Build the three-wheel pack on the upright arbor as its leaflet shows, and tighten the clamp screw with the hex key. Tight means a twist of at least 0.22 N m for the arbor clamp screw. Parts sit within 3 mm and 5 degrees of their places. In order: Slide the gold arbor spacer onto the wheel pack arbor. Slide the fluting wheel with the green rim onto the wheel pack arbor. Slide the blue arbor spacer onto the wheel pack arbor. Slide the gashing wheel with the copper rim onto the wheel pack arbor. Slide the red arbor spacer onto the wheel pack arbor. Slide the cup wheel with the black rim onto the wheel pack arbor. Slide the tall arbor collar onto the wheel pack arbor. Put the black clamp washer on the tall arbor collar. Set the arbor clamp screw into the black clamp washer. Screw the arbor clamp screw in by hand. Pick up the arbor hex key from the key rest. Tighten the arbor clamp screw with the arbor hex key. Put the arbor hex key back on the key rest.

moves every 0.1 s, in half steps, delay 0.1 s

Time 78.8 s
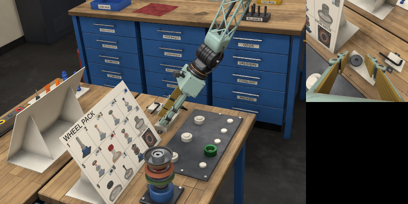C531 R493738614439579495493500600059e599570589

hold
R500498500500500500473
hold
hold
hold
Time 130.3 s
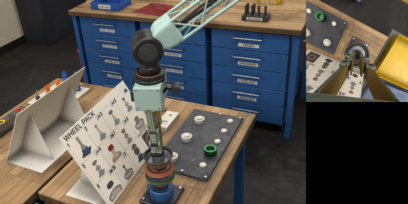C531 R487696506500600500483500401014e593561518

R500500500500584500500
R500500500500584500500
R500500500500584500500
R500500500500586500500
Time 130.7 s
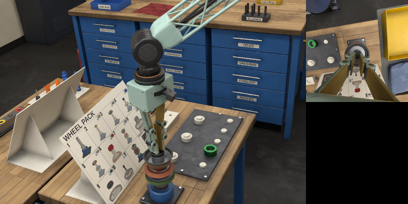C531 R487696506500600500424500435014e593562518

R500500500500586500500
R500500500500584500500
R500500500500584500500
R500500500500586500500
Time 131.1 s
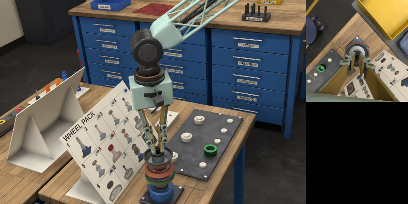C531 R487696506500600500401500484014e593562518

R500500500500584500500
R500500500500584500500
R500500500500584500500
R500500500500586500500
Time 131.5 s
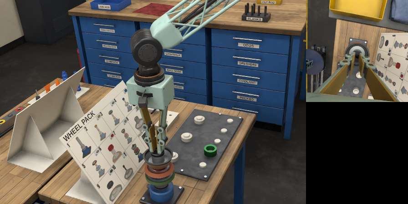C531 R487696506500600500414500550014e593562518

R500500500500586500500
R500500500500580500510
R500500500500552500509
R500500500500522500500
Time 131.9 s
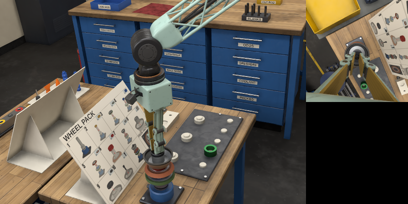C531 R487696506500600500452500588014e593562518

hold
hold
hold
R500498500500464500500
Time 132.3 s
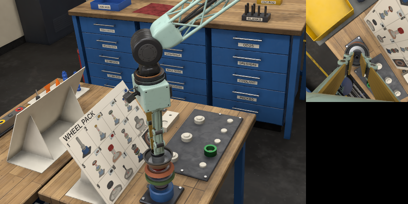C531 R487696506500600500468500595024e593562518

R500498500500432500500
R500496500500416500500
R500498500500416500500
R500496500500416500500
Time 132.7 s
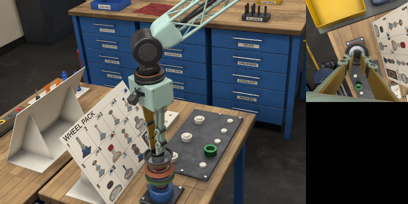C531 R487696506500600500434500575024e593562518

R500498500500416500500
R500496500500416500500
R500498500500416500500
R500496500500418500500
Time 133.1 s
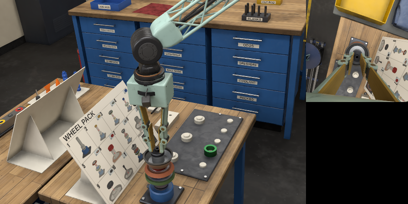C531 R487695506500600500403500524024e594561518

R500496500500418500500
R500496500500418500500
R500498500500416500500
R500498500500416500500
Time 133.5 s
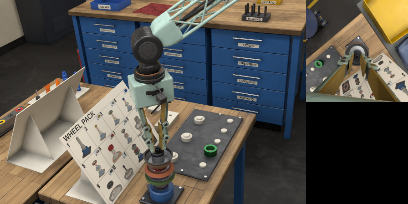C531 R487694506500600500407500464024e594561518

R500494500500426500500
R500482500500458500500
R499472510502486500500
R499464534506494503500
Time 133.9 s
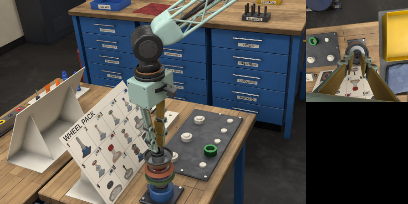C531 R487693506500600500434500424024e595560518

R499470560513490509510
R501490584521484512500
R500512596527478512500
R498524597529474512500
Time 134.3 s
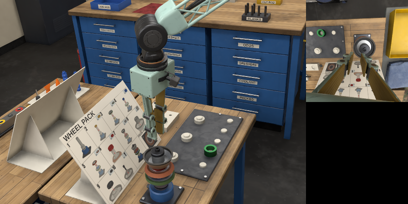C531 R487687517494600508440503420032e599555521

R500520592529474512500
R501518586529472510500
R499518582529470508500
R501518580527468508500
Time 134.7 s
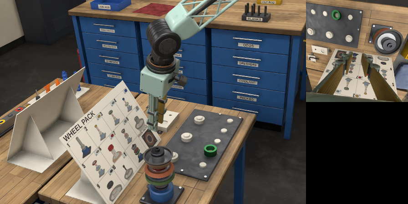C531 R487692536484596523456514411034e602552524

R501518580525468508500
R501518580525466506500
R501520580522466504500
R501518578520466504500
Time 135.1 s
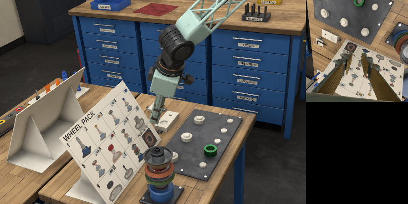C531 R487695553474590534477528407034e605550528

R501516582520466504500
R499518582518464502500
R499518584516464501500
R501518586514462501500
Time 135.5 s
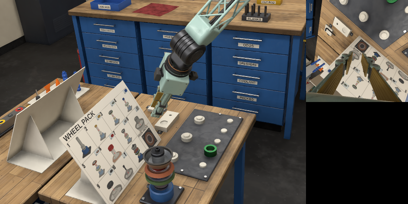C531 R487699570463585537500540408034e606549535

R501518588512462501500
R500518590510462501500
R498520595510462499500
R498520598510462499500
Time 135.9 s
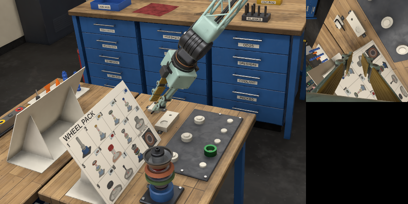C531 R487703588454582533524548416034e607549547

R498520600508462499500
R497520605508462501500
R497522607508462499500
R497530607506464498500
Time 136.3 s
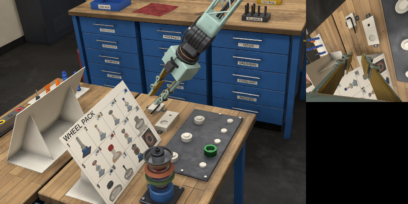C531 R487707608446581525547553429034e608552564

R493538603506464498500
R493564587503464494500
R489582565503464492500
R492588547501470492500
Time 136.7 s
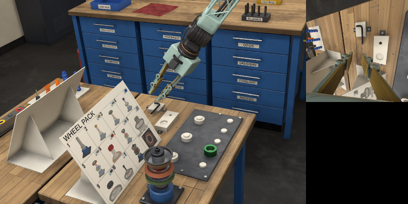C531 R487717628444582513565553446034e605560582

R493574537501478494500
R496554524502488498500
R497534514500494500500
R499514506
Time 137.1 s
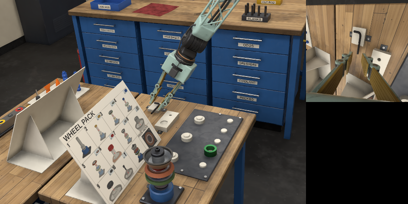C531 R486733636447585504577550459034e599573594

hold
R500498500502502500500
R500498500
hold
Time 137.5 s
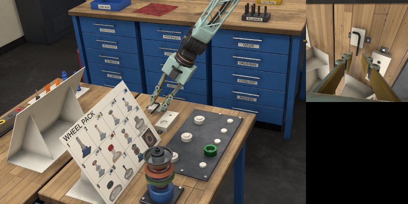C531 R486735637447585504577550460034e598574595

R498502500500500500483
R494508502
R490518505
R487526507500502500500
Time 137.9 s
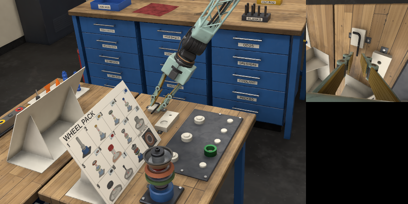C531 R486735637447585504577550460021e598575595

R487528509
R489524507
R490516505
R492510503
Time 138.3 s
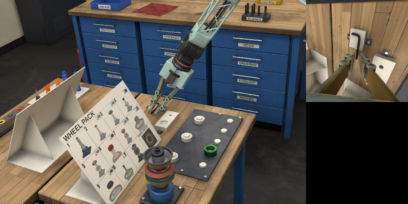C531 R484740638448585505577549459017e595580597

R492512503
R494512504
R496508502
R498502502
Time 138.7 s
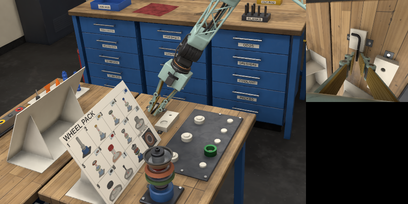C531 R482744639447585505577550459017e593582597

hold
R498500500
R498500500500500500483
hold
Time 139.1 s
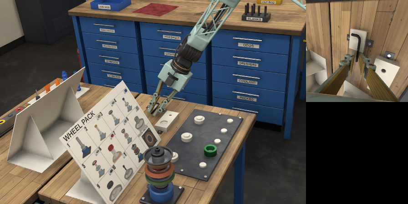C531 R482744639447585505576550459017e593582598

hold
hold
hold
hold
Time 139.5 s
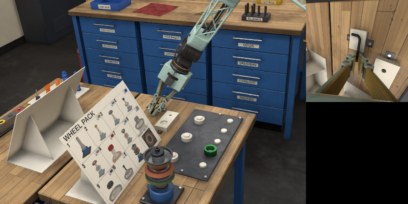C531 R481744639447585505576550459007e593583598

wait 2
R500486500
R500472500
R502452500498500498500
R500440500494500497500
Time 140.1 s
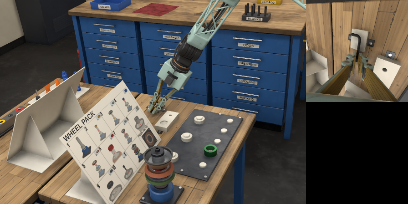C531 R481741639447585505576550459007e594581597

R500428498491502493500
R499416492487502489500
R497412484485502487500
R497406468481502486500
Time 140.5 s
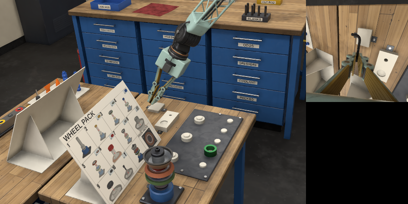C531 R481727639450587501577545455007e599574595

R495410446479504484500
R493422422476504482500
R492438406474504480500
R491454394470504478500
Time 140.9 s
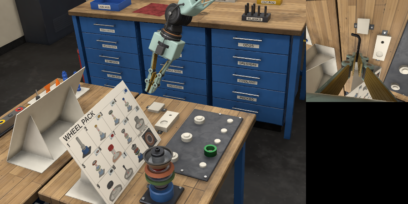C531 R481708629460591490580530447007e602568590

R491460390468504479500
R491464388468502479500
R491464388466502479500
R491466388464504477500
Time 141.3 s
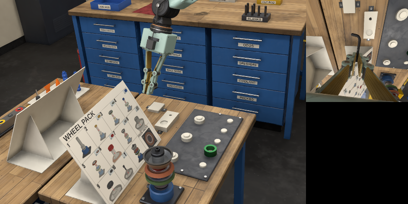C531 R479699607472593474580507440007e598569584

R490466386464504477500
R488466387464504477500
R490466386462504477500
R491468388462504477500
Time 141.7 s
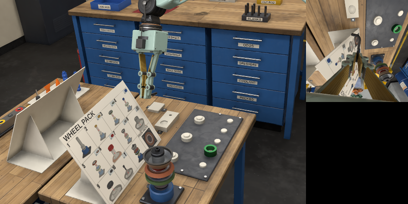C531 R477692585485589456576482438007e591574580

R493468388462504477500
R492468386462504477500
R492468386462506477500
R492468386464506479500
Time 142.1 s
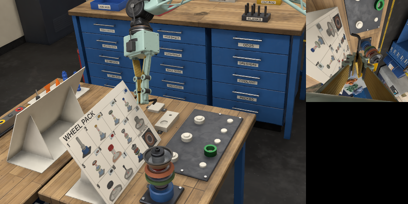C531 R475685562497578438569457442007e584582577

R492466386466504481500
R492468384466504481500
R492472386468504481500
R494480386468506483500
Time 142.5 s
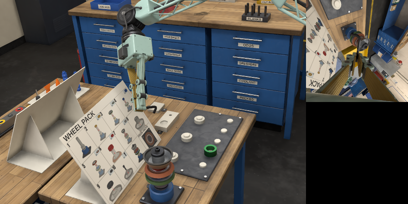C531 R474678539504564423558436450007e578588572

R494490384471506484500
R494508386475504486500
R493522396479504488500
R494526410483504491500
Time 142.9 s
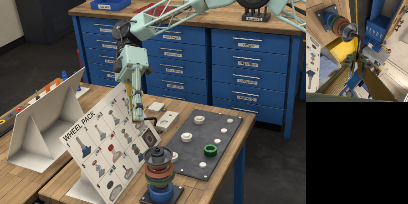C531 R473676516508549413549422461007e573593564

R496522432488504495500
R499518460
R499516484
R498514498
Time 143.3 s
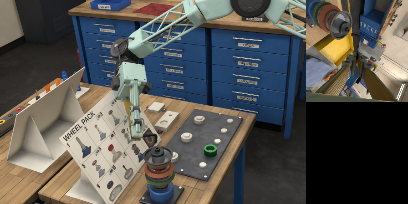C531 R472681502509541409544417466007e569597558

R498512500500500500500
R500508500
hold
hold
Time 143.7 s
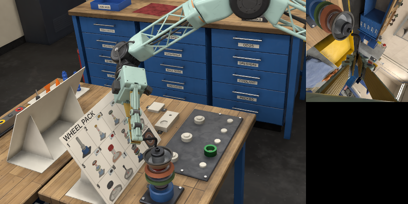C531 R472683502509541409544417467007e569598558

hold
R502506500
R504512500500500498500
R504514500
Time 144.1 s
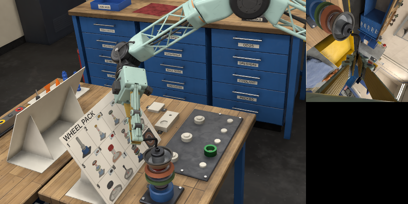C531 R472684502509541409544417466007e569598558

R504512502
R504508502
R504506502
R504504502
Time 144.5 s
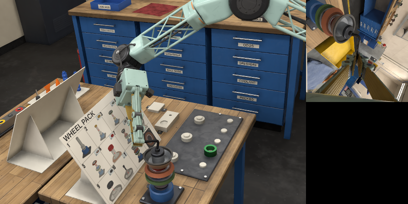C531 R473686502509541409543416467007e568599559

R506506501
R502512500505500490500
R496518498512500477500
R494524497516498473500
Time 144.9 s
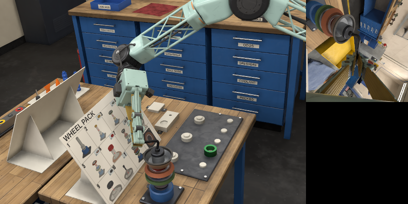C531 R472687502511542410540415465007e568599558

R494522497512500477500
R496520498508504479500
R494516502506508481500
R497510506503514490500
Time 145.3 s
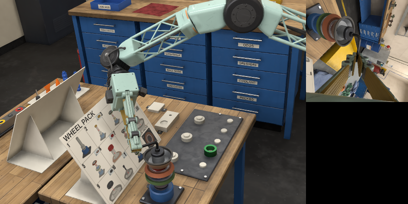C531 R470691501519548414525413457007e564607555

R497506512502522498500
R497502516502528500500
R497500516504526500500
R499500510506512499500
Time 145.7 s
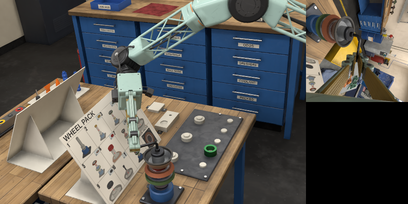C531 R469692503504546411514412455007e567600558

hold
hold
hold
R502500506498506500500
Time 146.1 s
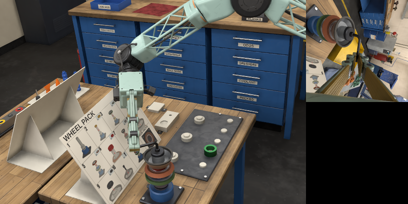C531 R469692504503549413513413452007e570596558

R503500510500512500500
R505500514502516500500
R505500516504520500500
R507502517504524498500
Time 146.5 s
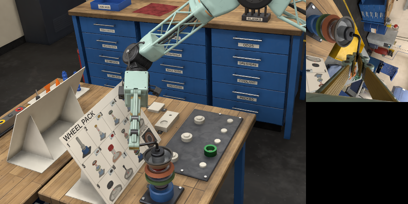C531 R469692505494547412510413452007e573591559

R508502519504528496500
R510502519503528494500
R512500519503528494500
R512500519505528494500
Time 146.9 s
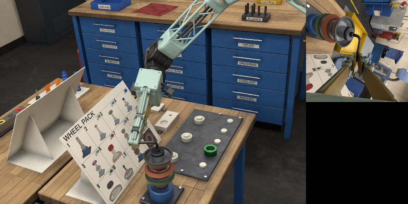C531 R470692510470546417497412452007e582578560

R514500519503528494500
R513502517503526492500
R515502515501524492500
R517500515503526492500
